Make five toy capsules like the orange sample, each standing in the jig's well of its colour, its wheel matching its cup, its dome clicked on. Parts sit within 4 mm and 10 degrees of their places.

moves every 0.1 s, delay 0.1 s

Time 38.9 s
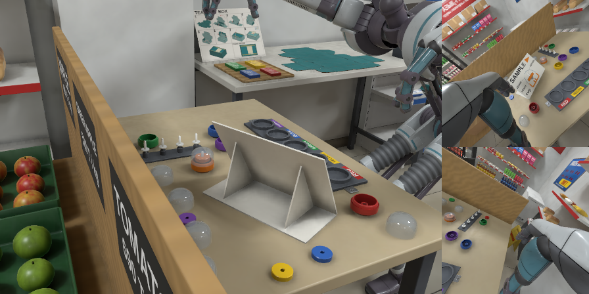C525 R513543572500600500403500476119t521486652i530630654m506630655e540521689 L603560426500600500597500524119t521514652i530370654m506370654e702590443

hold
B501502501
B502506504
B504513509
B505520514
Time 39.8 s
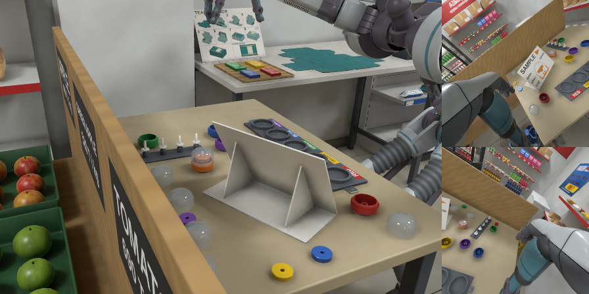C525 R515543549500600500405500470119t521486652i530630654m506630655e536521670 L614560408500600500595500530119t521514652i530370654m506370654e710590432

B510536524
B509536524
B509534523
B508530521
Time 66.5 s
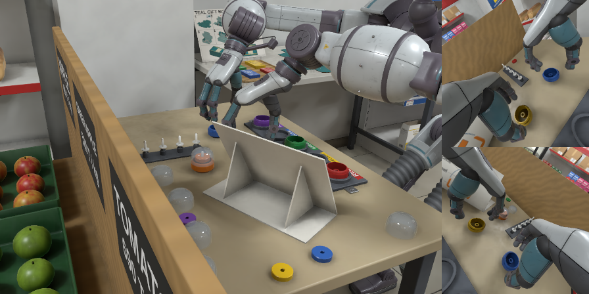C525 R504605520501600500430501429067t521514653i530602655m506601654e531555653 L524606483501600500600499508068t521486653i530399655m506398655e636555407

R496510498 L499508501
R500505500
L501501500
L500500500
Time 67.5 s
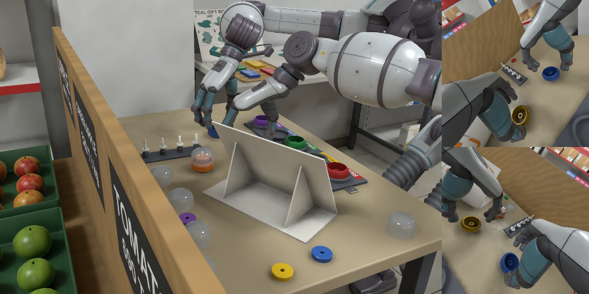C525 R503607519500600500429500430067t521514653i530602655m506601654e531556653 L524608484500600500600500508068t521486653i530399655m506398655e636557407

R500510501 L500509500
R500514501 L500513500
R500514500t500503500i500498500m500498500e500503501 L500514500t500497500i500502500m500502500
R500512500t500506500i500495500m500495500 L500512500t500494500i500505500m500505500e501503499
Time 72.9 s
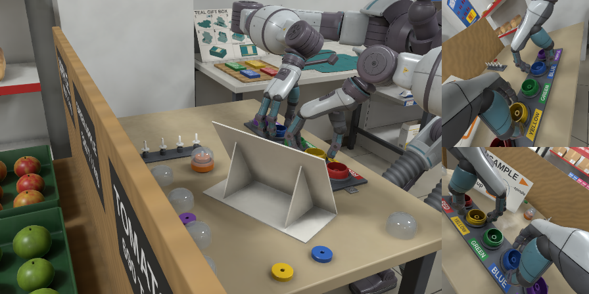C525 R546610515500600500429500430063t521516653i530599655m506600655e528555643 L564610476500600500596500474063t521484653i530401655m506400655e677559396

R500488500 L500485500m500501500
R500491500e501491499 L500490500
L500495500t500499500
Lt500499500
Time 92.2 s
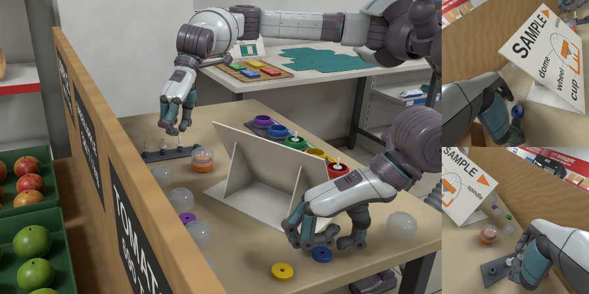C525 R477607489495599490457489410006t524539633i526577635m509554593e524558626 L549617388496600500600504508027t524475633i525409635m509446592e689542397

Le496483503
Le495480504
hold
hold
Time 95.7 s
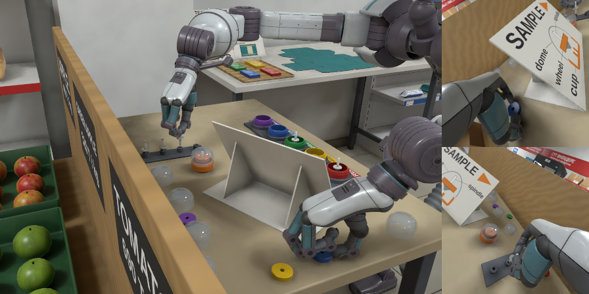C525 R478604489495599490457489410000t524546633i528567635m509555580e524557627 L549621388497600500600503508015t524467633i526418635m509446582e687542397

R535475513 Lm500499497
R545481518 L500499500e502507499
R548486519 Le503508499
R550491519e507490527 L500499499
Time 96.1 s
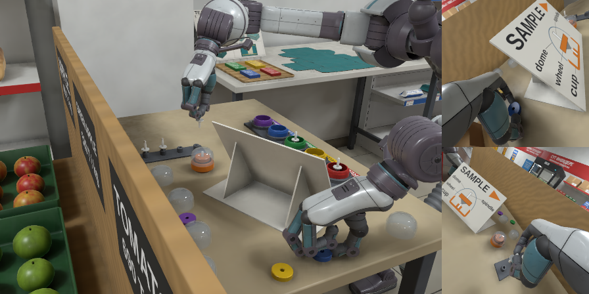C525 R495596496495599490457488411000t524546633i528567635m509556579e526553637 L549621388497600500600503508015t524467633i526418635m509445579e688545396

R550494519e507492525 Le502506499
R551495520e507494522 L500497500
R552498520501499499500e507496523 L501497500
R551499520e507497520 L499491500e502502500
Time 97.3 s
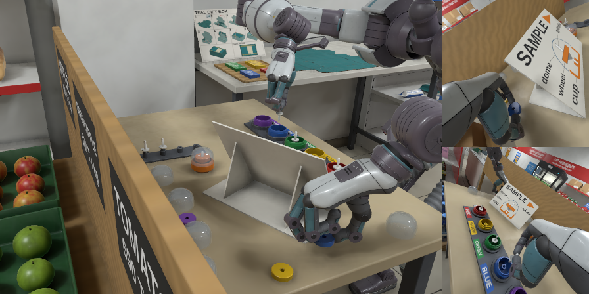C525 R545602515495599490457489410000t524546633i528567635m509556579e533553657 L549614388497600500600503508015t524467633i526418635m509445579e689547396

hold
hold
hold
hold
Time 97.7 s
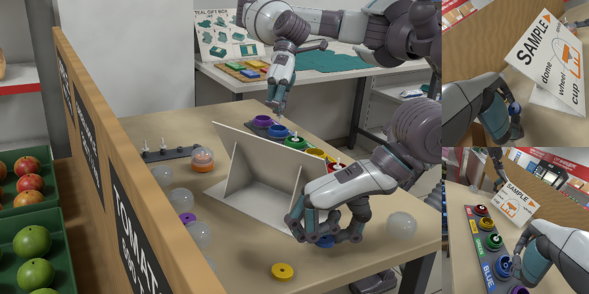C525 R545602515495599490457489410000t524546633i528567635m509556579e533553656 L549614388496600500600504508015t524467633i526418635m509445579e689546396

hold
R499504500
R498509500
R499512501
R500513501
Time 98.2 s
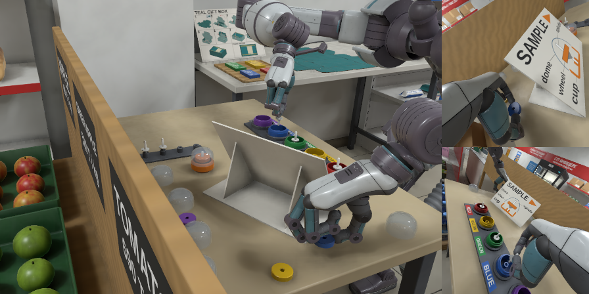C525 R544605515495599490457489410000t524546633i528567635m509556579e532555657 L549614388496600500600504508015t524467633i526418635m509445579e690546396

R500512500
R500509500
R500506500
R500505500
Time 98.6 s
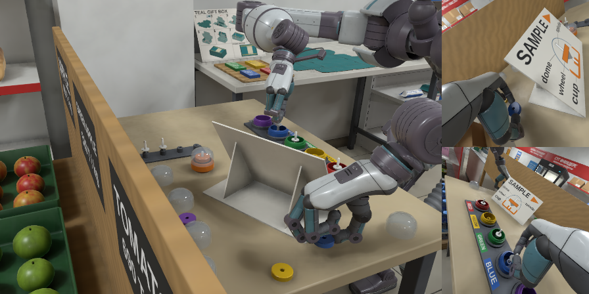C525 R544609515495599490457489410000t524546633i528567635m509556579e532557657 L549614388496600500600504508015t524467633i526418635m509445579e689546396

R500503500
hold
hold
R499502499t501504498i500497498 L504499500
R499504499t500501499i500499499 L510498501
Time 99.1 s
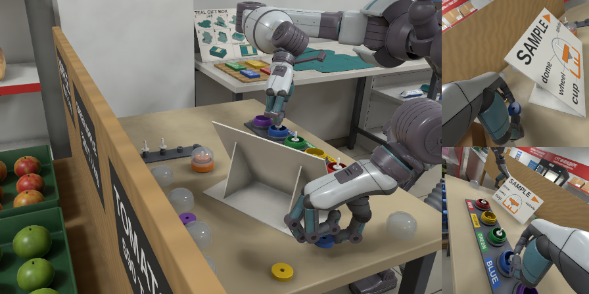C525 R544610515495599490457489410000t524546633i528567635m509556579e532558656 L549614388496600500600504508015t524467633i526418635m509445579e690547396

R499504499t500499500i500501500 L521496502
R500502500 L531495504
Rt500499500i500501500 L540493509
Rt500499500i500501500 L546491514
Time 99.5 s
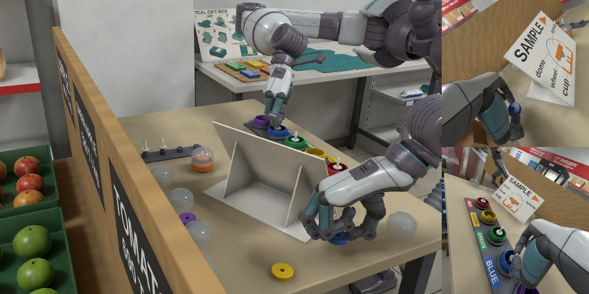C525 R544611515495599490457489410000t524545633i528569636m509556579e532559656 L559612389496600499600504508015t524467633i526418635m509445579e703550397

Rt500497500i500503500 L546489522500501500500
Rt500493501i499508500m500499504 L541488531501502499500
R500496500t500494500m500500507 L528486541501502499500
R499492500t500497500i499505500m500500507e500493500 L514486548501502499500
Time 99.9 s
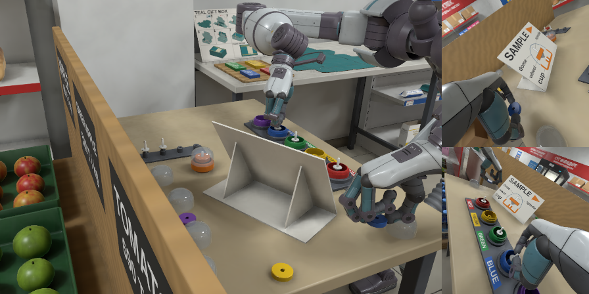C525 R544611515495599490457489410003t524541633i527574636m509555581e532559656 L577607400496600499600504507015t524467633i526418635m509445579e720556400

R499484500m500500508e500488500 L499486552501502499500
R496478499t500501500m500499506e500487500 L489488553501503499500
R484475494m500499506e499488497 L482489552
R471478488e498487492 L479490550500502499500
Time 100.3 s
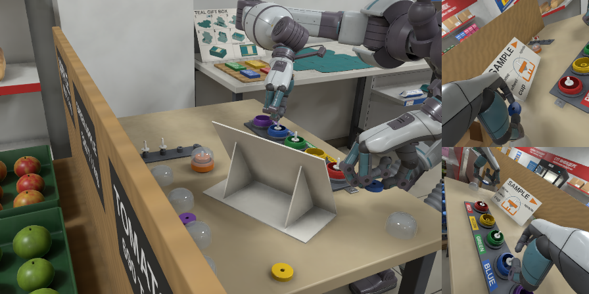C525 R543604515495599490457489410006t524539633i527577636m509554590e532554656 L576602421496600500600504504015t524467633i526418635m509445579e715554399

R461485484 L476491550500502500500e462485494
R456490483 L475492550501503500500e460487495
R454496483 L476495549501503500500e458487497
R454494482 L476492549
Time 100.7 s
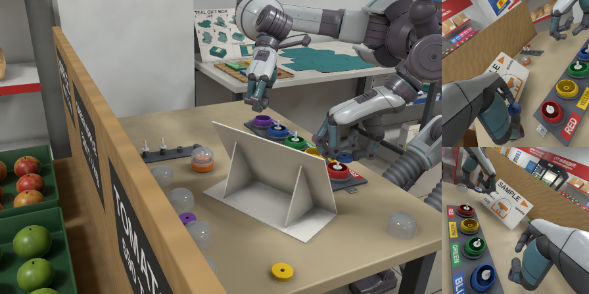C525 R526598508496599491458490410006t524540633i527577636m509554593e530551650 L566598442497600500600503501015t524467633i526418635m509445579e698547396

R454497483 L477493550500502500500
R454498482e494501481 L478494551501502500500e453483503
R454500482e494500479 L478494551501502500500i502513496m500499499e453482505
R454501482e494502478 L480495551500503501500e453482508
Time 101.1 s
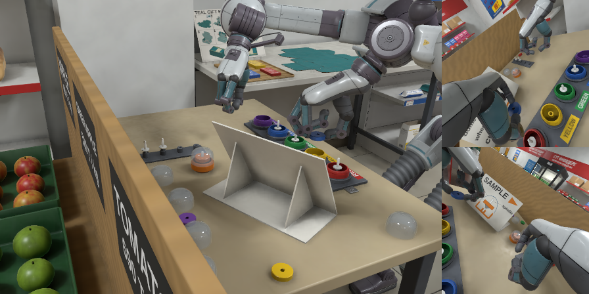C525 R510596501496600491458490410005t524540633i527577636m509554593e528552644 L558596460497600500600503498015t524467633i526418635m509445579e683542397

R454503483e494504477 L482496552e452484510
R454503483e494505475 L483496553500502500500e451485512
R455504483e495506473 L485497553501502500500e452487515
R455507483e495507472 L487498553501503500500e453485518
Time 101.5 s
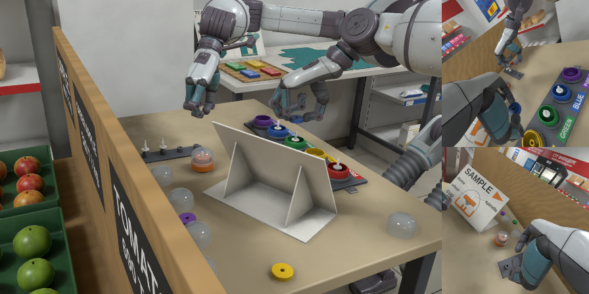C525 R488597493496600491458490410005t524540633i527577636m509554593e525553631 L549594485497600500600503495016t524467633i526418636m509444578e657533403

R457510483e496508473 L491500553500503501500
R461513484e496508471 L493502552500502501500
R470515488 L496507544500502500500
R479517492 L497511533
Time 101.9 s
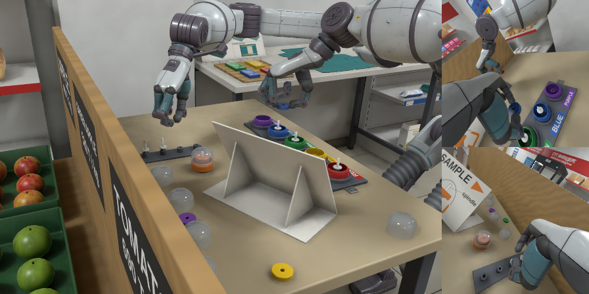C525 R471601486496600491458490410005t524540633i527577636m509554593e524557619 L545594507497600500600503492016t524467633i526418636m509444578e639528411

R489516496 L499512518
R497511498 L500510507
L501506500501500501500
hold
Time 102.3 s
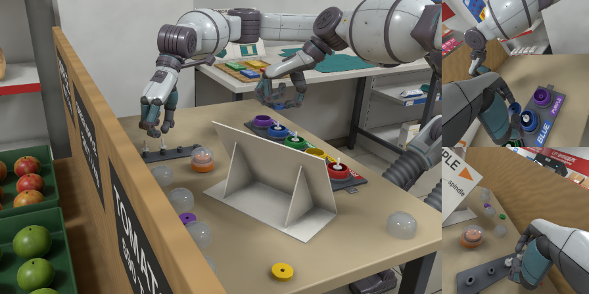C525 R467607484496599491458490410005t524540633i527577636m509554593e524560617 L545599513497600500600503491016t524467633i526418636m509444578e634530413

hold
hold
hold
R500505500 L500505500
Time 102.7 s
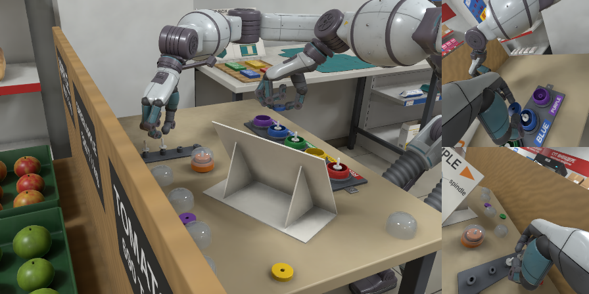C525 R467607484495599490458489410005t524540633i527577636m509554593e524560618 L545599513496600500600504491016t524467633i526418636m509444578e634530412

R501509500 L501510501
R500511500 L501514501
R499510500t500501500i500498500 L501516500e497507500
R500508500t500505500i500495500 L500514500e498503500
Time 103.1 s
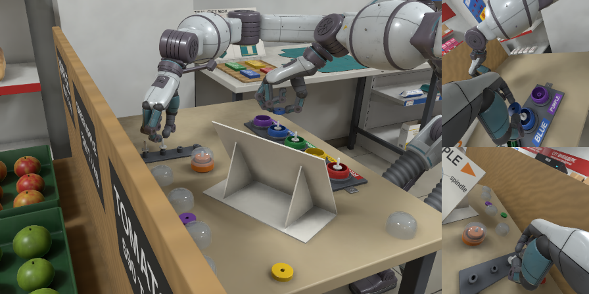C525 R467610485495599490458489410005t524540633i527577636m509554593e524562618 L545603514496600500600504491016t524467633i526418636m509444578e633533412

R501506500 L500511500e498504500
Ri501495500 L500507500
R500501500t500503500i501495500 L501506500
Ri501495500 L501505500
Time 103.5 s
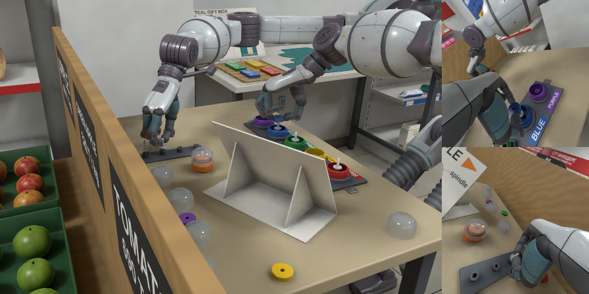C525 R467612485495599490458489410000t524544633i527572636m509554593e524562618 L545607513496600500600504491016t524467633i526418636m509444578e633534412

Rt500503500i500495500 L500505500
Rt500499499i500499499
Rt500501499i500498498m500500499
Rt501504498i501496497m500499496
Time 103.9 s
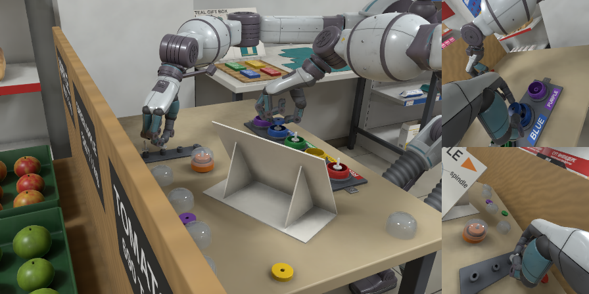C525 R467612484495599490458489410000t524545633i527568636m509554593e524562618 L545609513496600501600504491016t524467633i526418636m509444578e632535412

Rt501505498
Rt501505498i501495498m500500496
R500497500t501505498m500500496 L501504501t501491496i502511496
R500493500m500500496 L501508501t500494497i501507497
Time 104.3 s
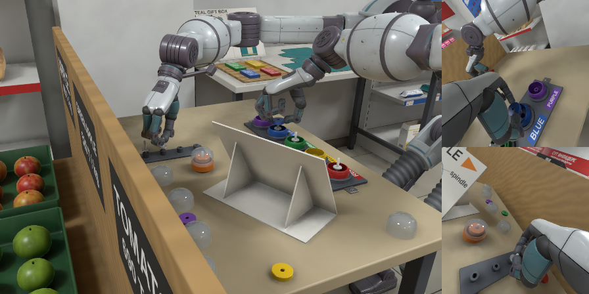C525 R467612485495599490458489410000t524546633i528567635m509554588e524562618 L545609513496600500600504491016t524467633i526418636m509444578e632536412

R500486500m500500496 L501509500t500498499i500503499
R500481501m500500496e500488500 L501506500t500501500i499500500
R504476507 L501504500i500500499
R509474515m500500496 Lt500502500i500500499
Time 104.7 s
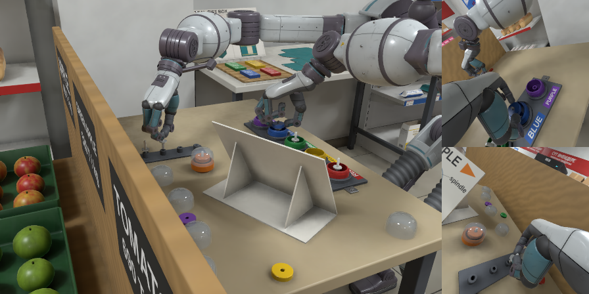C525 R467606485495599490458489410000t524546633i528567635m509554583e524558619 L545612514496600501600504491017t524468634i525417636m509444578e632537412

R516480525500499500500 L500501501i500500499
R521484531500498500500 Lt500502500i500499500
R525488534500497499500m500502498e506493538 L500496501t500505500i499494500m500501502
R527490533500497499500e508492539 L499490499t500509501i499491500m500501507
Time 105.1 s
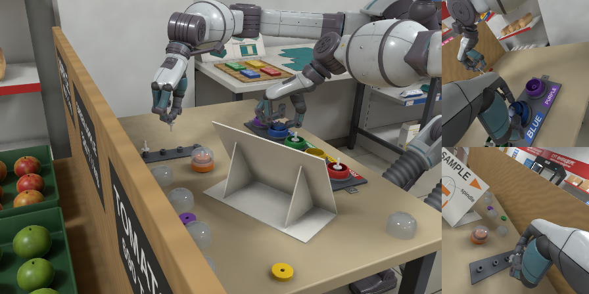C525 R474598495495599490459489409000t524546633i528567635m509554580e526555633 L545612514496600501600504491020t524470634i525416636m509444578e632537412

R529493532500497499500 L494482496500498500500t500505500i499493500
R531494531501497499500 L487478492500496500500t500501500i500497500m500500507
R532495530501497499500 L474480484499492500500t500498499m500500507e496486506
R533496528500497499500 L463485476499487500500i500501499m500500507e492489507
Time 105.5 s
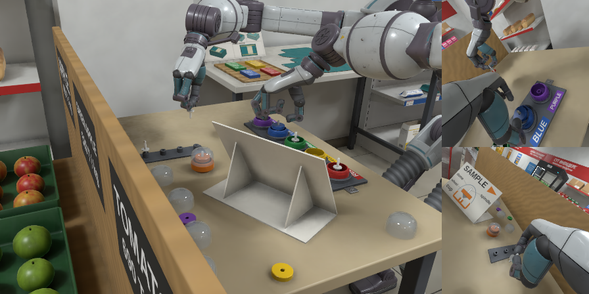C525 R487595509495599490463489408000t524546633i528567635m509556579e530554649 L542605511496600501600504495029t524476634i525408636m509445586e632533413

R534498527500497499500 L457490471500485500500e489494508
R536499526501497498500 L457492467500484500500e489498507
R537498524501497499500 L458494465499484500500e488497508
R538500522501497499500 L459495464499484501500e487498509
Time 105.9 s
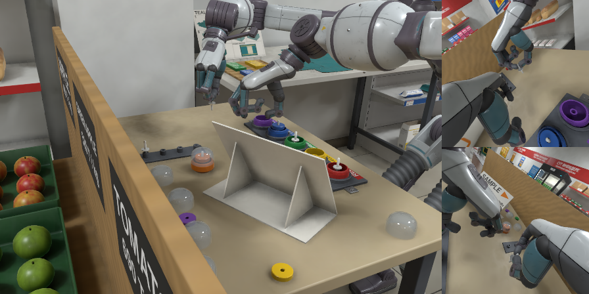C525 R501594520496599490466489407000t524546633i528567635m509556579e535554662 L524601499497600500599503516028t524475633i525409635m509445592e627531416

R539501521500497499500 L459497463499484501500e487498509
R539502519500497499500 L460498462499483501500e485500510
R540504518500497499500 L461500461499483501500e484503510
R540505515 L462500460499484501500e485502510
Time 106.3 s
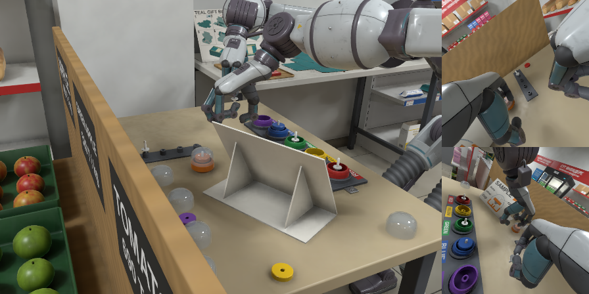C525 R518594529496599490470489405000t524546633i528567635m509556579e540555673 L508599483497600499592503539028t524475633i525409635m509445592e621531420

R538507512501498499500 L464501459499484501500e485503510
R534510510501497499500 L465502458499483501500e483503512
R525513506 L465504457499483501500e483506512
R516515504 L466505456499484501500e480507514
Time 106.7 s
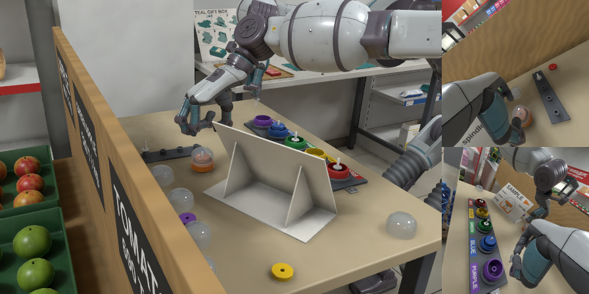C525 R533597534496599490473489404000t524546633i528567635m509556579e544556678 L493600466498600499580503560028t524475633i525409635m509445592e614533425

R507513501 L468506455499484501500e480509514
R502508500 L469507454499484501500e480510515
R500505500 L471511454499484500500e479512517
L472511454498484501500e477512519
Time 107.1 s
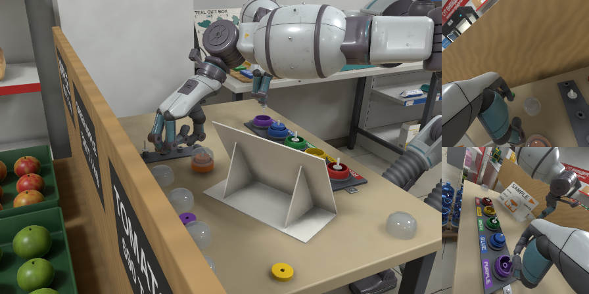C525 R536602534497599490473490404000t524546633i528567635m509556579e544557678 L481602450498600498567502575028t524475633i525409635m509445592e608536429

R500500500 L475515455498485501500e478516519
L479519457498486501500e477520519
L484522466499489501500e482518516
L490524477499493501500
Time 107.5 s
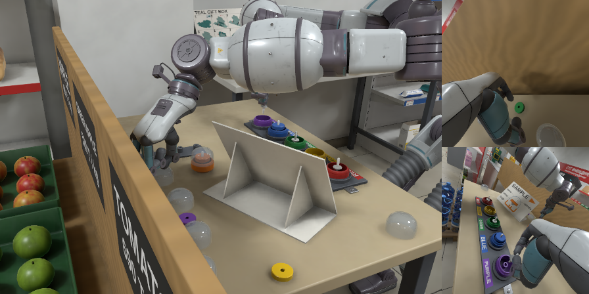C525 R536602534497599490473490404000t524546633i528567635m509556579e544557679 L469608429499600498547502588028t524475633i525409635m509445592e597544439

L495522489
L498514496498499501500
L500507500
hold
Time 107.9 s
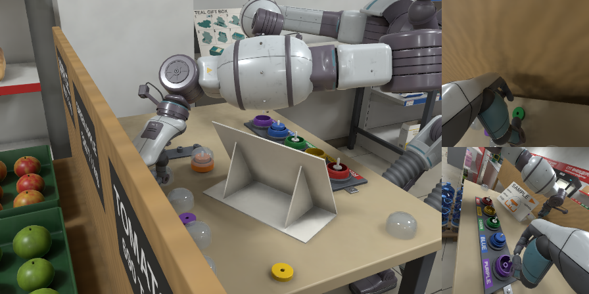C525 R536602534497599490473490404000t524546633i528567635m509556579e544557679 L467616425499600497543503590028t524475633i525409635m509445592e595548440

L500501500
hold
hold
hold
